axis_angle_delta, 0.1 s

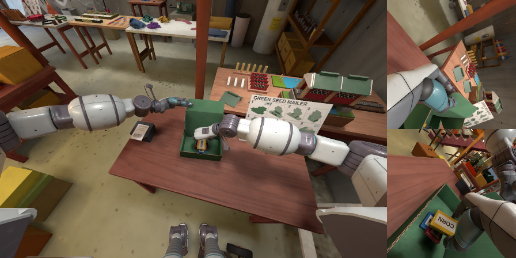R 534 -51 66, 30 -2 -95, 12 99 1, 30, tips 21 22 153, 22 89 155, 9 55 79. L 653 19 249, -12 -99 -4, -81 7 58, 0, tips 22 -47 153, 31 -64 154, 7 -63 154. Base. Head 0 54. Camera 119 0 746, 59 0 -81, 0 -100 0

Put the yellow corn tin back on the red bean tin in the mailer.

right position: 0.1 0.0 -1.1; rotation: 0.15 -0.82 0.55 0.4; gripper: 1.5; thumb: 0.1 1.0 -0.1; index: 0.1 -0.9 -0.1; middle: 0.0 0.0 0.0
left position: 0.0 0.0 -0.1; rotation: -0.69 -0.71 -0.13 0.1; gripper: 0.1; thumb: 0.3 -3.5 -1.6; index: -0.3 2.2 -1.1; middle: 0.0 1.1 -0.6
base: 0.0 0.0 0.0
